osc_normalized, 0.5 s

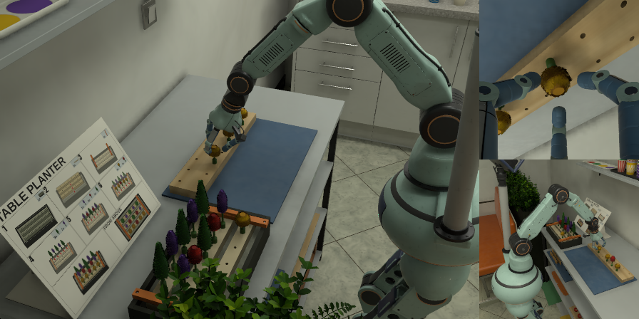R 592 33 104, 35 0 -94, 88 35 32, 46, tips 0 -31 146, 27 16 146, -27 15 146. Base. Camera 80 1215 981, 28 -76 -59, -94 -34 0

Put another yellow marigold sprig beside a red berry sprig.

[0.001, -0.004, -0.132, 0.000, 0.000, 0.000, 0.35, 0.000, 0.000, 0.000, 0.000, 0.000, 0.000, 0.000, 0.000, 0.000, 0.000, 0.000, 0.000]
